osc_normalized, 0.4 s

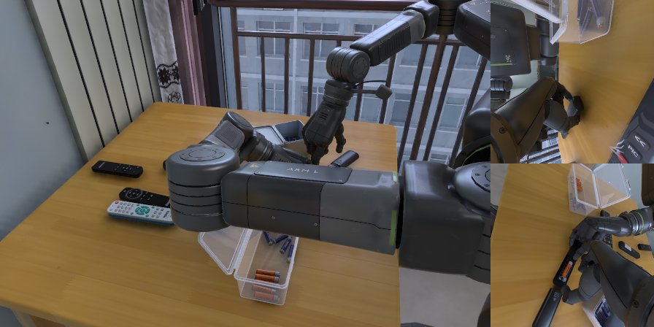R 415 -80 52, -3 -23 -97, 11 97 -23, 41, tips 15 9 117, 15 86 118, 6 43 75, -10 40 66, -21 39 59. L 429 5 13, -5 -65 -76, 100 -8 0, 17, tips 12 -25 124, 14 -69 125, 7 -45 62, -10 -43 55, -22 -42 51. Base. Camera 54 589 573, 56 -59 -58, -75 -66 -5

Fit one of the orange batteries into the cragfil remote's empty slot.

[0.010, 0.013, -0.021, 0.074, -0.081, -0.530, 0.60, 0.013, 0.093, -0.069, 0.009, -0.104, -0.065, 0.000, 0.000, 0.000, 0.000, 0.000, 0.000, 0.000, 0.000, 0.000, 0.000, 0.000, 0.000, 0.000, 0.000, 0.000, 0.95, 0.000, 0.000, 0.000, 0.000, 0.000, 0.000, 0.000, 0.000, 0.000, 0.000, 0.000, 0.000, 0.000, 0.000, 0.000, 0.000, 0.000, 0.000]
